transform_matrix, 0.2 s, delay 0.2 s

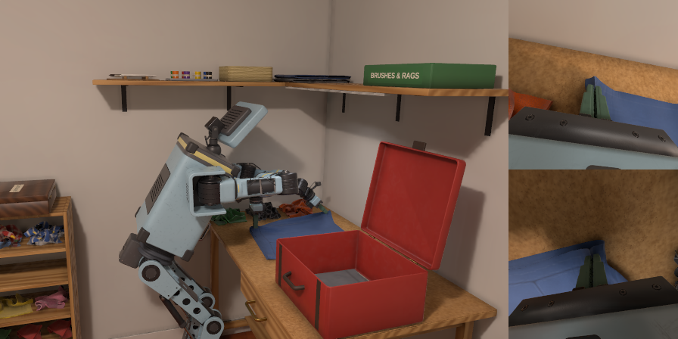R 356 86 39, 1 2 -100, 7 100 2, 3. L 779 180 54, 72 -2 -69, -3 -100 0, 2. Base. Camera -239 -1922 767, 27 94 -21, 96 -28 2
right matrix: -0.998 0.067 0.010 0.356 0.067 0.997 0.024 0.086 -0.008 0.024 -1.000 0.039; gripper: 0.003
left matrix: 0.690 -0.030 0.723 0.779 -0.017 -1.000 -0.025 0.180 0.723 0.005 -0.690 0.054; gripper: 0.002
base: 0.000 0.000 0.000

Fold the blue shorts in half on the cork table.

right matrix: -0.998 0.067 0.011 0.355 0.068 0.995 0.074 0.078 -0.006 0.074 -0.997 0.070; gripper: 0.006
left matrix: 0.658 -0.074 0.750 0.779 -0.043 -0.997 -0.061 0.167 0.752 0.007 -0.659 0.109; gripper: 0.000
